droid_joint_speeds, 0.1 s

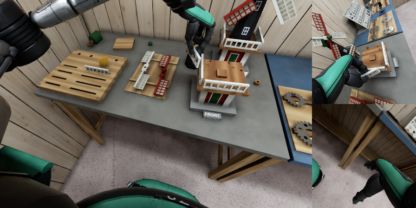R joints -54 5 40 109 78 -41 -63, 115 -449 669, 1 1 -100, 100 0 1, 96, tips 15 -12 123, 21 106 124, 4 106 125, -13 107 122, -28 104 102. L joints 93 37 -76 94 90 -65 -3, 530 28 1057, 0 0 -100, -51 86 0, 4, tips 14 -37 124, 24 -55 126, 7 -56 125, -10 -43 56, -22 -42 51. Torso joints 270. Base. Head 17 49. Camera 115 23 1314, 55 19 -81, 29 -96 -3

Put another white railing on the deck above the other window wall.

[0.00, 0.00, 0.00, -0.01, 0.00, 0.00, 0.00, 0.00, 0.000, 0.000, 0.000, 0.000, 0.000, 0.000, 0.000, 0.000, 0.000, 0.000, 0.000, 0.000, 0.000, 0.000, 0.000, 0.04, -0.79, 0.08, -0.70, 0.17, -0.17, -0.53, 1.00, 0.000, 0.000, 0.000, 0.000, 0.000, 0.000, 0.000, 0.000, 0.000, 0.000, 0.000, 0.000, 0.000, 0.000, 0.000, 0.000, 0.000, 0.000, 0.00, 0.00, 0.00]
